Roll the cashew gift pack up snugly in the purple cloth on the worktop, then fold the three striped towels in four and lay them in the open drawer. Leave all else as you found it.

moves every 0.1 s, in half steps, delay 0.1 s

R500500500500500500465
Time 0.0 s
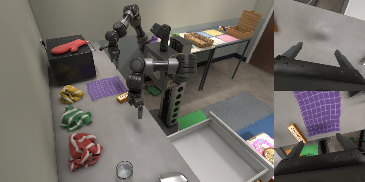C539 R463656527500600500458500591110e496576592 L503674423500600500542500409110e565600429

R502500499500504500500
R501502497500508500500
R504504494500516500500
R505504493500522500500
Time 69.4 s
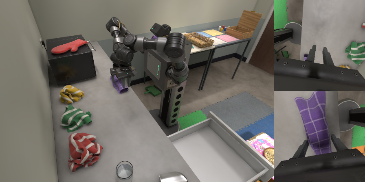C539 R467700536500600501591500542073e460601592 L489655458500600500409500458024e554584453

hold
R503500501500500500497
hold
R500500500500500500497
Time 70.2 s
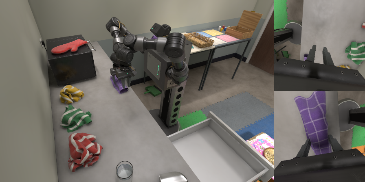C539 R467700536500600501591500542061e459601592 L489655458500600500409500458024e554584453

hold
R500500500500500500497
hold
R500500500500500500497
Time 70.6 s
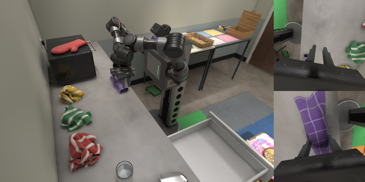C539 R467700536500600501591500542056e460601592 L489655458500600500409500458024e554584453

hold
R500500500500500500497
hold
R500500500500500500497
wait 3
R501498502501500497500
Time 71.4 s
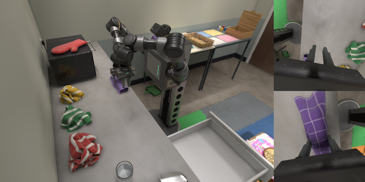C539 R467700536500600501591500542052e460601592 L489655458500600500409500458024e554584453

R503498501502500495500
R504496503504500489500
R505494502506500486500
R506494504509500482500
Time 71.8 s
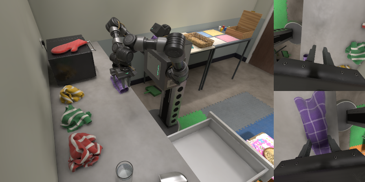C539 R467699536505600502591495542052e459601592 L489655458500600500409500458024e554584453

R508494503510500479500
R508494503509500478500
R508494503511500477500
R509496505511500477500
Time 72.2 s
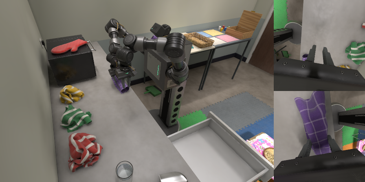C539 R469698537519598509589479541052e457603591 L489655458500600500409500458024e554584453

R509496505511500477500
R506496504509500478500
R506496504511500477500
R508496503511500477500
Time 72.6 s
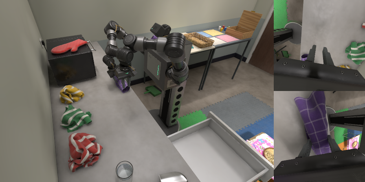C539 R470698537534593516584463539053e456607589 L489655458500600500409500458024e554584453

R508498503512500479500
R506498504510500479500
R506498504509500478500
R506498504511500477500
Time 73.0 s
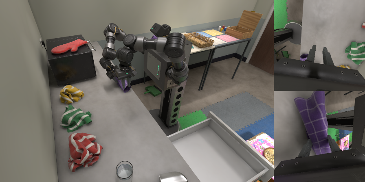C539 R471697538547585522577448536053e455610584 L489655458500600500409500458024e554584453

R508498503511500477500
R508500503511500477500
R509500505511500477500
R506500504512500479500
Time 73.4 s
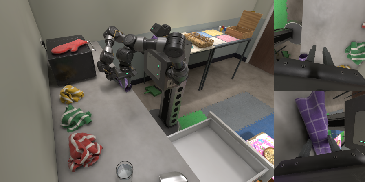C539 R473697538560575528568433531052e455614579 L489655458500600500409500458024e554584453

R506500504512500479500
R504500503509500478500
R500502500509500478500
R497502499511500477500
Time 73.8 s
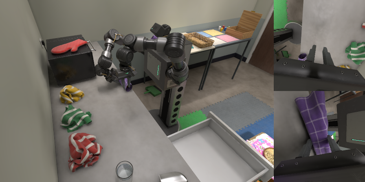C539 R474697539571562533557422526052e456617573 L489655458500600500409500458024e554584453

R496502497512500479500
R496502497509500482500e504522476
R495502498507500483500e494522492
R496500500505500487500e488516504
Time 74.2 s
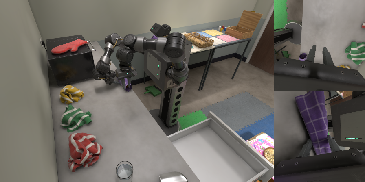C539 R473698538579549537545413520052e459622566 L489655458500600500409500458024e554584453

R496500502505500491500e489512505
hold
hold
hold
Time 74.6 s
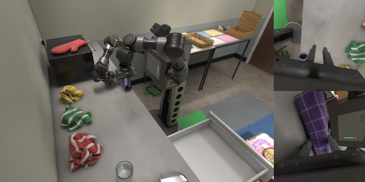C539 R472698539581544538540410518052e457624566 L488655458500600500409500458024e554584453

hold
R500500500500500500506
hold
hold
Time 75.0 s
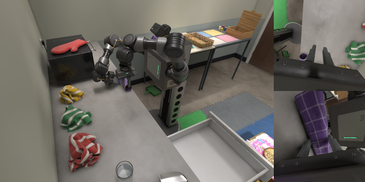C539 R472698538581544538540410518059e457624566 L489655458500600500409500458024e554584453

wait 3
R497498499498500501500
R494496496497500504500
R488496495495500509500
R488498493494500514500
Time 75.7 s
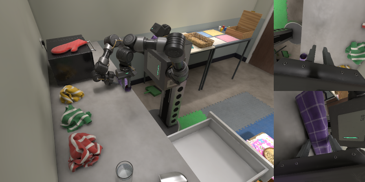C539 R472698538581545538541411519059e457624566 L489655458500600500409500458024e554584453

R488496495492500520500
R492492497489500523500
R495490498487500524500
R497486499487500524500
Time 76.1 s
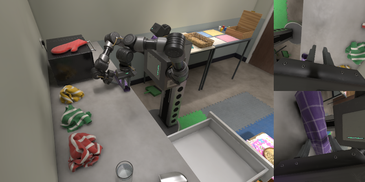C539 R469697537575557535552418523058e458619568 L489655458500600500409500458024e554584453

R498484501490500525500
R500484500490500525500
R500484500488500526500
R500482500487500524500
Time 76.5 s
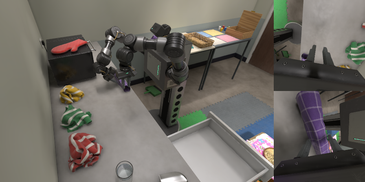C539 R469694537564571530565430529058e460611574 L489655458500600500409500458024e554584453

R500482500487500524500
R500482500489500523500
R500486500490500525500
R503492501490500525500
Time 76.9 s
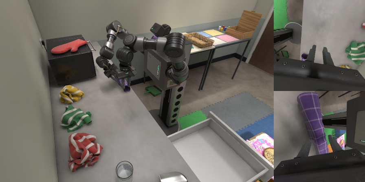C539 R469691537551583524575444535058e462603581 L489655458500600500409500458024e554584453

R503496501487500524500e517468530
R503496501487500524500
R501494502487500524500
R501494502489500523500
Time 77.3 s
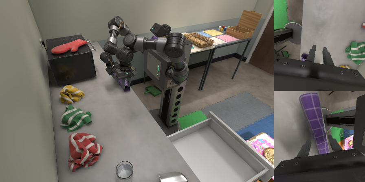C539 R469690537535592517584461539058e465596587 L489655458500600500409500458024e554584453

R501494502490500525500
R502496499490500525500
R503496501487500524500
R504498503487500524500
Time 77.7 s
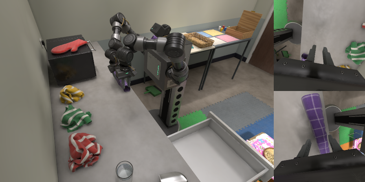C539 R470689537519598510589479541058e469591591 L489655458500600500409500458024e554584453

R504498503490500521500
R505500502493500517500
R503500501494500514500
R503500501496500511500
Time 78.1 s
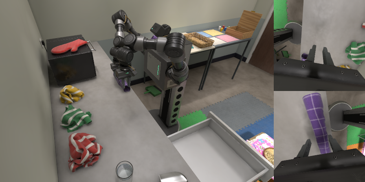C539 R470688538505600502591495542058e473588594 L489655458500600500409500458024e554584453

R500500500498500505500
hold
hold
R500506500500500500506
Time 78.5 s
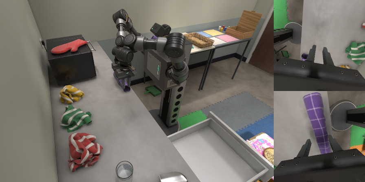C539 R470688538500600501591500542058e474586595 L489655458500600500409500458024e554584453

R503516501
R503526501
R503532501
R501536502
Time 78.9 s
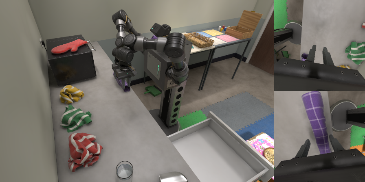C539 R471691538500600501591500542064e473588594 L489655458500600500409500458024e554584453

R502536504
R503530501
R503522501
R503512501
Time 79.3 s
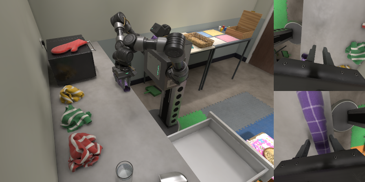C539 R471698538500600501591500542064e470591591 L489655458500600500409500458024e554584453

R500504500
hold
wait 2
R500500500500500500497
hold
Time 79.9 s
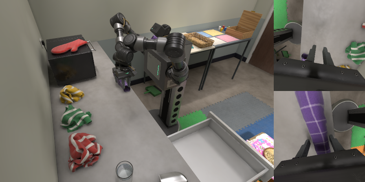C539 R471700538500600501591500542064e469592590 L489655458500600500409500458024e554584453

hold
R500500500500500500497
hold
R501500502500500500497
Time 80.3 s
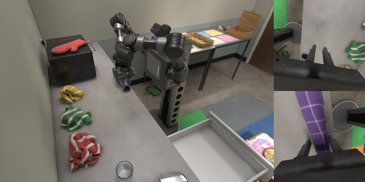C539 R471700538500600501591500542058e469592590 L489655458500600500409500458024e554584453

hold
R500500500500500500497
hold
R500500500500500500497
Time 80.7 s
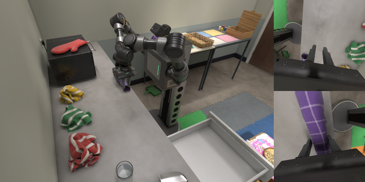C539 R471700538500600501591500542052e469592590 L489655458500600500409500458024e554584453

hold
R500498500500500500497
hold
R500500500500500500497
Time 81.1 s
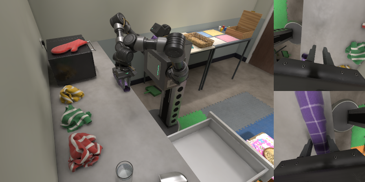C539 R471700538500600501591500542047e469592590 L489655458500600500409500458024e554584453

hold
R500500500500500500497
hold
R500500500500500500497
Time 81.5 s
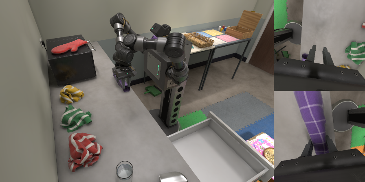C539 R471699538500600501591500542040e469592590 L489655458500600500409500458024e554584453

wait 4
R496500506
R494500514e502494513
R489500523
R486500531
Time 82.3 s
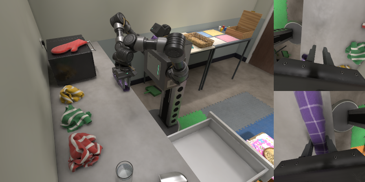C539 R470699539500600501591500542040e469592591 L489655458500600500409500458024e554584453

R482500540e477506540
R476500547e468512552
R476500550500500500497e471512554
R476500550e471514554
